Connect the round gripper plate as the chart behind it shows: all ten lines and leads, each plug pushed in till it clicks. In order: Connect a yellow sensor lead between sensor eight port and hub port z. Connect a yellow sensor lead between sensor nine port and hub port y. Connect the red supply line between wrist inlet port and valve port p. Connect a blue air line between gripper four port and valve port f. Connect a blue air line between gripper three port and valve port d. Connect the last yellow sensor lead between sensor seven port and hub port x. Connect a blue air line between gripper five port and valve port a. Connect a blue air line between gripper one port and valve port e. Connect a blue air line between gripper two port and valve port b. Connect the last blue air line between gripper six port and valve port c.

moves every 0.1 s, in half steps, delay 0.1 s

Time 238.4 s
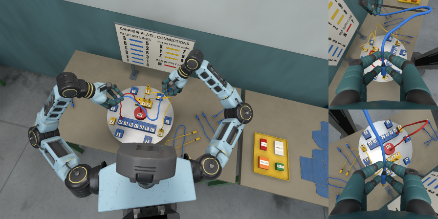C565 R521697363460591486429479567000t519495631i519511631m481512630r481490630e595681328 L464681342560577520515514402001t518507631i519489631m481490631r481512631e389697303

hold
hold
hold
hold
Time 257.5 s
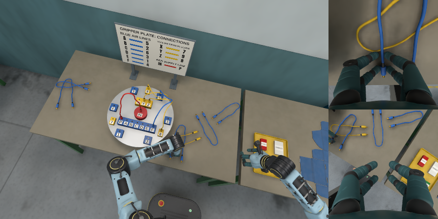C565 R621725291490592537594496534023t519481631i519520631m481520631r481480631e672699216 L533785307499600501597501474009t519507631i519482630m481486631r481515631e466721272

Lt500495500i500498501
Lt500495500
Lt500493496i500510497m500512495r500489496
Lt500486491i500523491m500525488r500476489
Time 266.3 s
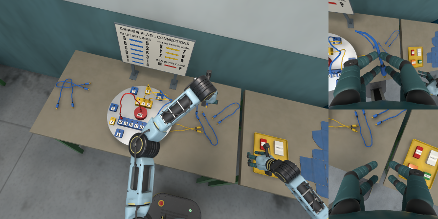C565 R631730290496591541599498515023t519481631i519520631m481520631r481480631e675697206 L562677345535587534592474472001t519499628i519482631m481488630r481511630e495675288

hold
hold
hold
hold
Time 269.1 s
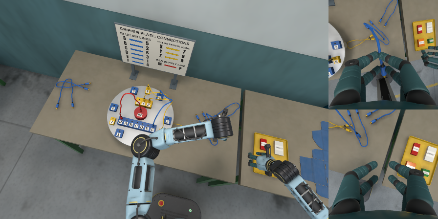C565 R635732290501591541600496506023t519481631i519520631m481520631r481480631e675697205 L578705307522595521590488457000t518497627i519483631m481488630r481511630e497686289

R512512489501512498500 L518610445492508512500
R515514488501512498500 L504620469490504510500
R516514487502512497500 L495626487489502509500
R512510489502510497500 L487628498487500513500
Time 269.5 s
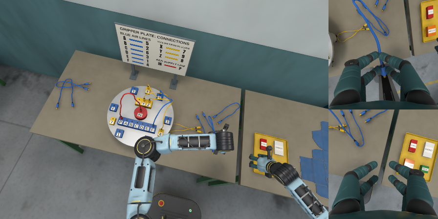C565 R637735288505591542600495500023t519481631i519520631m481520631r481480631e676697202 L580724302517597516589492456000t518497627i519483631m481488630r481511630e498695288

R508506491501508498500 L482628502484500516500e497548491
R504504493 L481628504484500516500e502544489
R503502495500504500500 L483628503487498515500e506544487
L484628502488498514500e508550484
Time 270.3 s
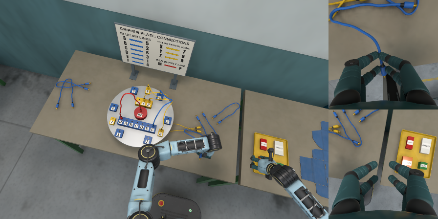C565 R639736287507590542600494496023t519481631i519520631m481520631r481480631e676696200 L575767303501600500590499457000t518497627i519484631m481488630r481511630e500712284

L496522499
hold
hold
hold
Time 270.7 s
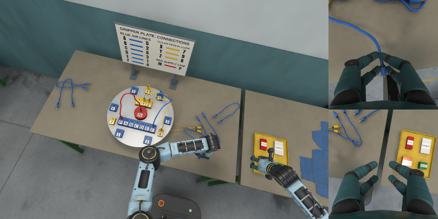C565 R639736287507590542600494496023t519481631i519520631m481520631r481480631e676696200 L574770303500600500591500457000t518497627i519484631m481488630r481511630e500713283

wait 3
L498498499
hold
hold
L503480499
L509460501
L514438505501500498500
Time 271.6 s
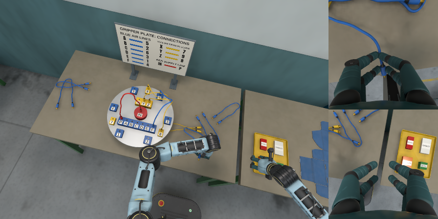C565 R639736287507590542600494496023t519481631i519520631m481520631r481480631e676696200 L575767303500600500591500457000t518496627i519484631m481488630r481511630e501712283

L518426505504500498500
L520416506507500497500
L524408507507500497500
L528400509508500496500e525450510
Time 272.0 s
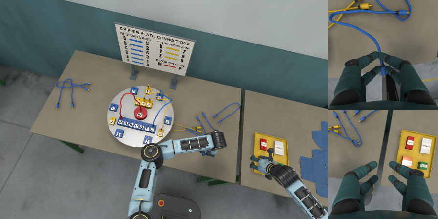C565 R639736287507590542600494496023t519481631i519520631m481520631r481480631e676696200 L579753305501600503591500458000t518496626i519482632m481488630r481511630e504706285

L530394509511500495500e530444509
L531390511513500495500e532442507
L532388510513500495500e534440504
L531386511512500493500
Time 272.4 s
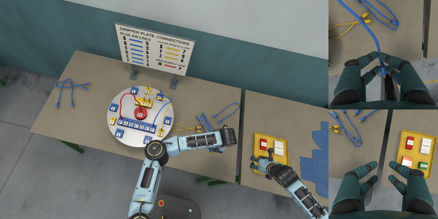C565 R639736287507591542600494496023t519481631i519520631m481520631r481480631e676696200 L585734307505599510591500458000t518496626i519482632m481488630r481511630e509696286

L530386513512500493500
L527386514512502493500
L524388511512500493500
L520392506511500495500
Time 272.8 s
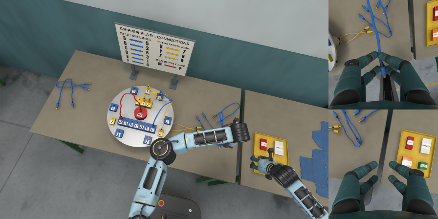C565 R639736287507590542600494496023t519481631i519520631m481520631r481480631e676696200 L590714310508598517591500458000t518496626i519482632m481488630r481511630e515686286

L514398497509500497500e526440486
L505408486507502497500e512434489
L494422474e496432492
L484442463501502498500e481442496
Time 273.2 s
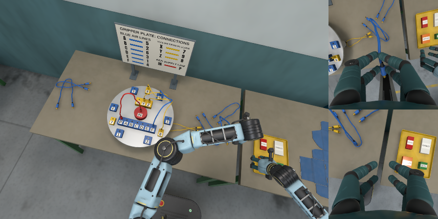C565 R639736287507590542600494496023t519481631i519520631m481520631r481480631e676696200 L592697308510597521590500457000t519496626i519482632m481488630r481511630e518674284

L478460458500502500500e477456499
L477478463497502501500e480470501
R498500499 L478492468494502501500e482478502
R498500499 L479500471493502503500e477482501
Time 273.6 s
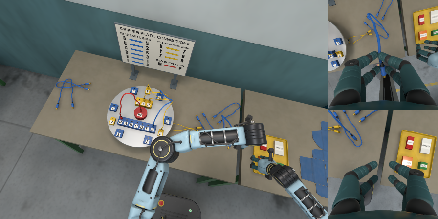C565 R639736287507590542600494496023t519481631i519520631m481520631r481480631e676696200 L589692302510597520590500456000t518496626i519482632m481488630r481511630e513668284

L475504469492504504500e477482501
L473508465492504504500e477482501
L470512463492504504500e470482501
L471520461489502505500e470484501
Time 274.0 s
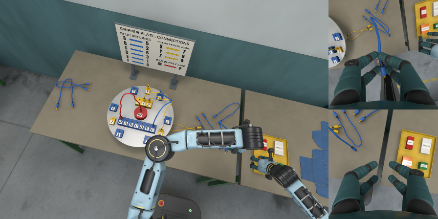C565 R639736287507590542600494496023t519481631i519520631m481520631r481480631e676696200 L585694296508598516589500454000t518496626i519482632m481488630r481511630e508665284

L471530464489502505500e470488501
L475542473489502505500e478500504
L481552485489502505500
L486556495491500503500
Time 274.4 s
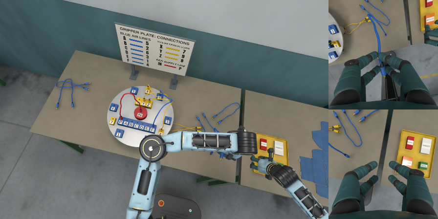C565 R639736287507590542600494496023t519481631i519520631m481520631r481480631e676696200 L581700291505599510588500453000t518496627i519482632m481488630r481511630e504664285

L488560499492500504500
L491558503
L491556506496500502500
L490554508496500502500
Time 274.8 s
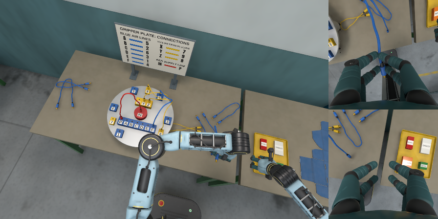C565 R639736287507590542600494496023t519481631i519520631m481520631r481480631e676696200 L580711292503600506588500453000t518496627i519482632m481488630r481511630e503669287

L490552508496500502500
L490546510497500501500
L492542509497500501500
L493536507
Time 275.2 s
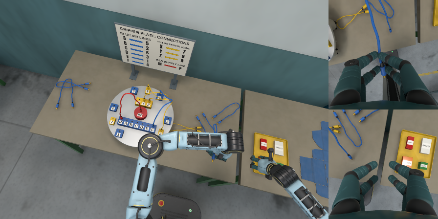C565 R639736287507590542600494496023t519481631i519520631m481520631r481480631e676696200 L579719293502600504588500453000t519496627i519482632m481488630r481511630e501674288

L493532507
L493532507499500502500
L490536508
L490544510497500501500
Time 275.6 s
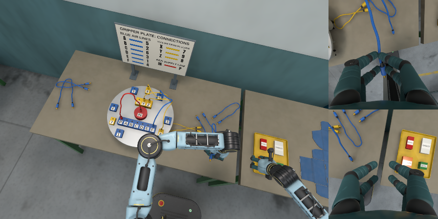C565 R639736287507590542600494496023t519481631i519520631m481520631r481480631e676696200 L578726295501600503588500453000t519497627i519482632m481488630r481511630e501677288

L489552512
L489562512e493524503
L488568514499500502500e496534502
L488574514e496542502
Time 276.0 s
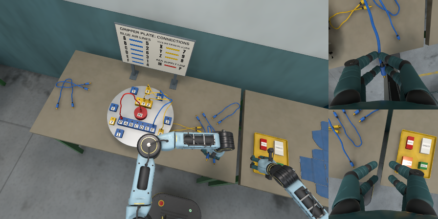C565 R639736287507590542600494496023t519481631i519520631m481520631r481480631e676696200 L576736297501600502588500453000t519497627i519482632m481488630r481511630e499682289

Re499494504 L488578514
L487580515498500499500
L487580515
L487578513
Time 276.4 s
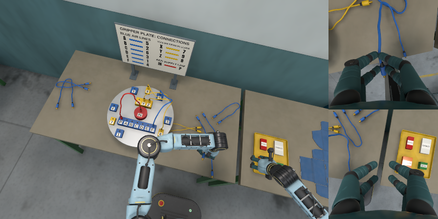C565 R639736287507590542600494496023t519481631i519520631m481520631r481480631e676695200 L574750300500600500588500453000t519497627i519482632m481488630r481511630e499690289

L489574512500500500500
L490570510
L492564509
L493554507
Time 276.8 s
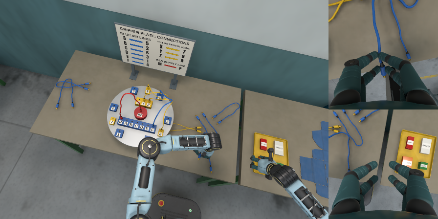C565 R639736287507590542600494496023t519481631i519520631m481520631r481480631e676695200 L573763303500600500588500453000t519497627i519482632m481488630r481511630e499696288

L492544504
L493528503
hold
hold
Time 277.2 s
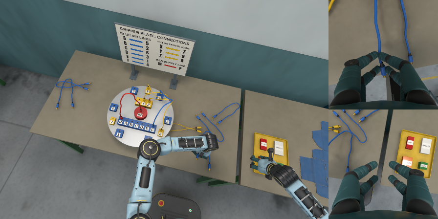C565 R639736287507590542600494496023t519481631i519520631m481520631r481480631e676695200 L572769303500600500588500453000t519497627i519482632m481488630r481511630e499699288

hold
hold
hold
hold
hold
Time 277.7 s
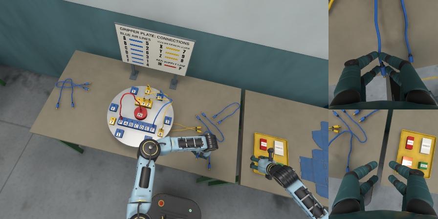C565 R639736287507590542600494496023t519481631i519520631m481520631r481480631e676695200 L572769303500600500588500453000t519497627i519482632m481488630r481511630e499699288

hold
hold
hold
hold
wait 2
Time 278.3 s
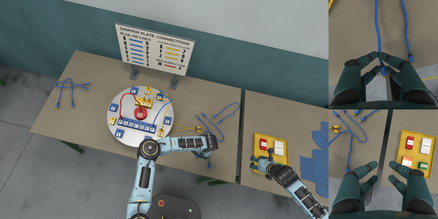C565 R639736287507590542600494496023t519481631i519520631m481520631r481480631e676695200 L572769303500600500588500453000t519497627i519482632m481488630r481511630e498699288

hold
hold
hold
hold
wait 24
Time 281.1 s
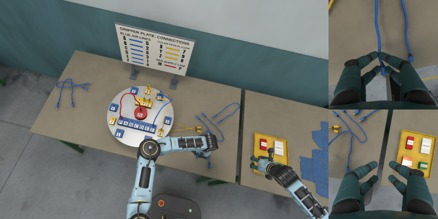C565 R639736287507590542600494496023t519481631i519520631m481520631r481480631e676695200 L572769303500600500588500453000t519497627i519482632m481488630r481511630e499699288

hold
hold
hold
hold
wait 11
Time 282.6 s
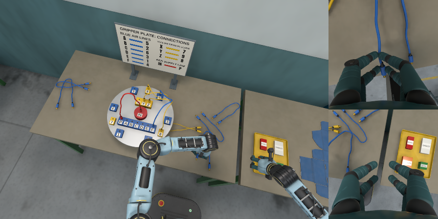C565 R639736287507590542600494496023t519481631i519520631m481520631r481480631e676695200 L572769303500600500588500453000t519497627i519482632m481488630r481511630e499699288

hold
hold
hold
hold
hold
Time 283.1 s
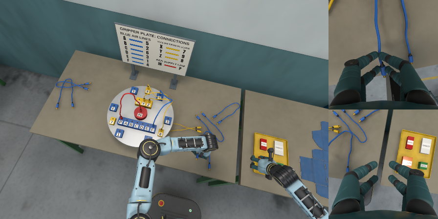C565 R639736287507590542600494496023t519481631i519520631m481520631r481480631e676695200 L572769303500600500588500453000t519497627i519482632m481488630r481511630e499699288

hold
hold
hold
hold
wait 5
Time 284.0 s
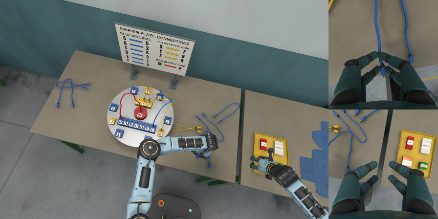C565 R639736287507590542600494496023t519481631i519520631m481520631r481480631e676695200 L572769303500600500588500453000t519497627i519482632m481488630r481511630e499699288

hold
hold
hold
hold
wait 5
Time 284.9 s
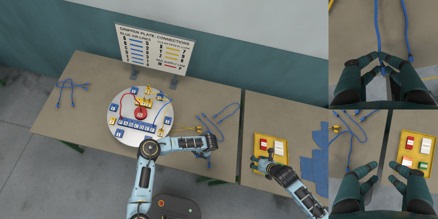C565 R639736287507590542600494496023t519481631i519520631m481520631r481480631e676695200 L572769303500600500588500453000t519497627i519482632m481488630r481511630e499699288

hold
hold
hold
hold
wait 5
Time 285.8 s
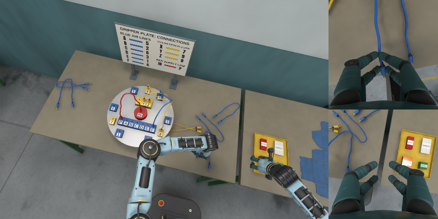C565 R639736287507590542600494496023t519481631i519520631m481520631r481480631e676695200 L572769303500600500588500453000t520497627i519482632m481488630r481511630e499699288

hold
hold
hold
hold
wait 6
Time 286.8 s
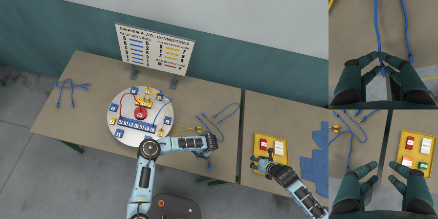C565 R639736287507590542600494496023t519481631i519520631m481520631r481480631e676695200 L572769303500600500588500453000t520496627i519482632m481488630r481511630e499699288

hold
hold
R477514501492502502500
R454532503485504504500 L498500499498500496500
R423552506476506508500 L496500499495500489500
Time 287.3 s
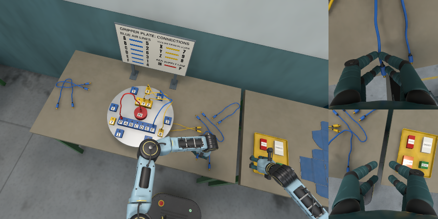C565 R635740287506593537600496494023t519481631i519520631m481520631r481480631e676697204 L572769303501600499588499453000t520496627i519482632m481488630r481511630e498699288

R404564510470508509500 L493502503491500482500e467506499
R386568512468508507500 L489504502484500470500
R378566512468506507500 L489506502478500458500
R376560512471504504500 L486510500471500446500
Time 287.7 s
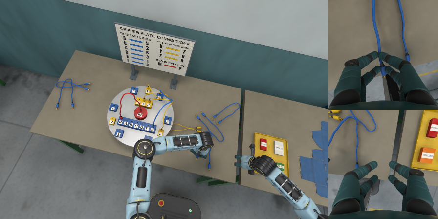C565 R618751289503598520600499491023t519481631i519520631m481520631r481480631e667709222 L572770304516598491587481453000t520496627i519482632m481488630r481511630e490702287

R380556513473502504500 L484512502468498437500
R386562512476502503500 L483514503466498433500
R394572510481502504500 L482514505469498435500
R419578508486502503500 L487512505476498450500t499487492
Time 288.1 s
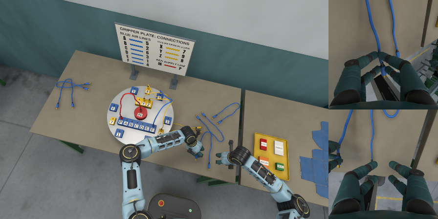C565 R598762291501600504599499489023t519481631i519520631m481520631r481480631e652717237 L570772304551582473572442462000t520496626i519482632m481488630r481511630e477712282

R449574504 L492508502484498467500
R476558500496500502500 L497504498491500482500i500534480
R491540499 L499500497
R498522499
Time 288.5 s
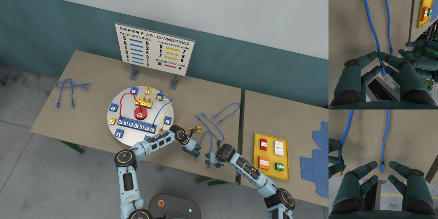C565 R591773292500600499599500489023t519481631i519520631m481520631r481480631e646722239 L569773304563571467562429467000t520496626i519482632m481488630r481511630e474717278

hold
hold
hold
hold
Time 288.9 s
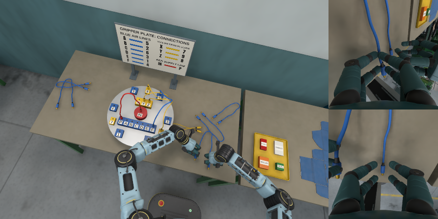C565 R591774292500600499599500489023t519481631i519520631m481520631r481480631e646722239 L569773304563570467562429467000t520496626i519482632m481488630r481511630e474717278

hold
hold
R501500498
hold
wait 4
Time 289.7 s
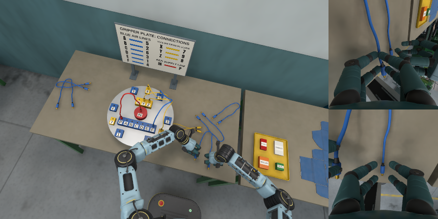C565 R591775292500600500599500489023t519481631i519520631m481520631r481480631e646722239 L569773304563570467562429467000t520496627i519482632m481488630r481511630e474717278

R500502500501504498500
R501508503503506499500
R499518504502508501500
R499530504502508501500
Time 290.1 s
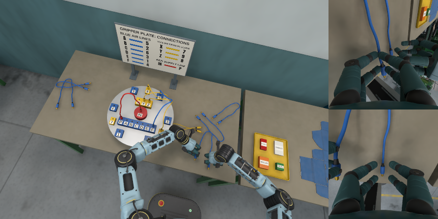C565 R591776293500600500599500486023t519481631i519520631m481520631r481480631e645723239 L569773304563570467562429467000t520497627i519482632m481488630r481511630e474717278

R499542504500508500500e490508500
R499550502e491510499
R500546500
R499538497
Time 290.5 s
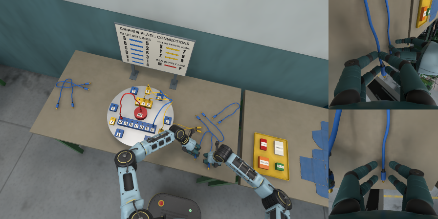C565 R591783294500600500598500483023t519481631i519520631m481520631r481480631e644725238 L569773304563571467562429467000t520497627i519482632m481488630r481511630e474717278

R499522497
hold
hold
hold
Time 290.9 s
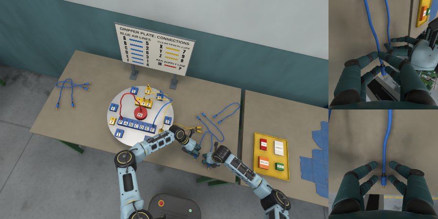C565 R591785294500600500598500482023t519481631i519520631m481520631r481480631e643725238 L569773304563571467562429467000t520497627i519483631m481488630r481511630e474717278

Ri500499501r500500501
Rt500499501
Rt500504501i500496501m500496501r500504501
Ri500495500
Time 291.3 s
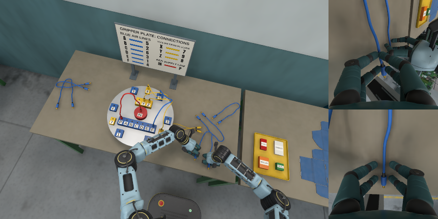C565 R591785294500600500598500482023t519481631i519520631m481520631r481481631e643725238 L569773304563571467562429467000t520497627i519483631m481488630r481511630e474717278

R502514497500500500500t500505500m500495500r500505500 Li500532481
Rt500506500i500494500m500494500r500506500
Rt500506500i500495500r500506500
R502514497t500506500i500495500
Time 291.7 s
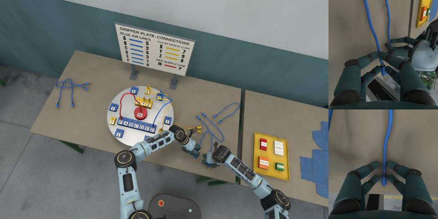C565 R591785294500600500598500483011t519487631i519514631m481518631r481485631e644725238 L569773304563570467562429467000t520497627i519484631m481488630r481511630e474717278

Rt500506500i500494500m500494500r500506500
Rt500506500i500495500r500506500
Rt500506500i500495500m500494500
Rt500506500i500494500m500499500r500501500
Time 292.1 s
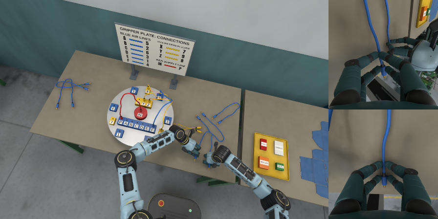C565 R591785294500600500598500483003t519492632i519511632m481516632r481489632e643725238 L569773304563570467562429467000t520497627i519484631m481488630r481511630e474717278

Rt500507499i500493499
Rt500506497i500493497m500493497r500507497
Rt500515492i500479489m500479491r500521490
Rt500523486i500468480m500468482r500532481
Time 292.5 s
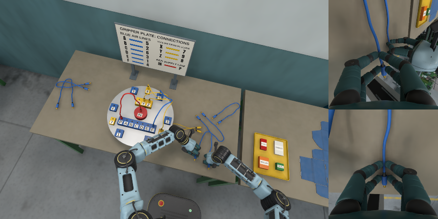C565 R591785294500600502598500483002t518493632i519511632m481516632r481490632e644725238 L569773304563570467562429467000t520497627i519484631m481488630r481511630e474717278

Rt500526485i500463476m500464479r500535477
Ri500464476
hold
hold
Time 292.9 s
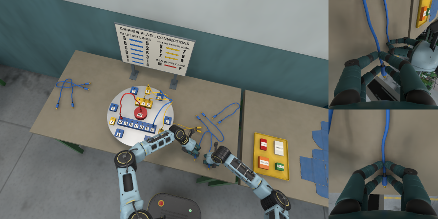C565 R591785294500600501598501483001t518493632i519510632m481515631r481492631e644725238 L569773304563570467562429467000t520497627i519484631m481488630r481511630e474717278

hold
hold
hold
hold
hold
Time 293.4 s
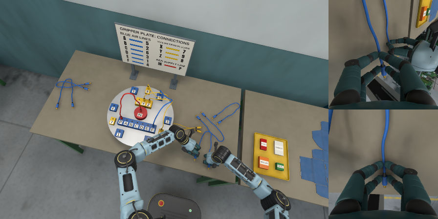C565 R591785294500600501598501483001t518493632i519510632m481514631r481492631e644725238 L569773304563570467562429467000t520497627i519484631m481489630r481511630e474717278

hold
hold
Li500531482
hold
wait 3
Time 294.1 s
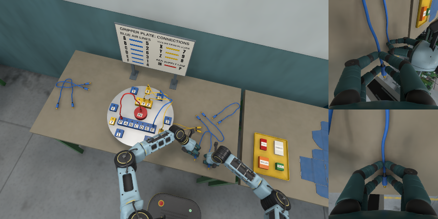C565 R591785294500600501598501483001t518493632i519510632m481514631r481492631e644725238 L569773304563570467562429467000t520497627i519484631m481489630r481511630e474717278

Lt499485490
hold
hold
hold
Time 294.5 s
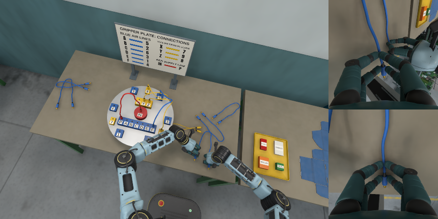C565 R591785294500600501598501483001t518493632i519510632m481514631r481492631e644725238 L569773304563570467562429467000t520497627i519485630m481489630r481511630e474717278

hold
hold
hold
hold
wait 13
